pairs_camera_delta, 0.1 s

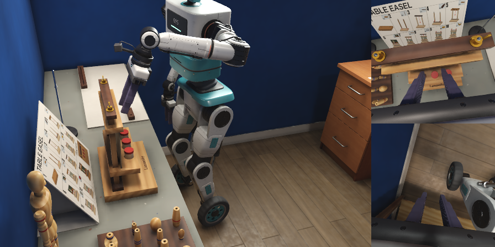R -112 -19 2366, -3 84 54, 47 48 -74, 36. L -216 -61 1254, -39 83 40, -28 -52 81, 45. Base. Camera 1728, 3 -84 -54

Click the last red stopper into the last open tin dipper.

L: position x=+25 y=-5 z=+4 | base forward=+0 left=+0 turn_left=+0.0
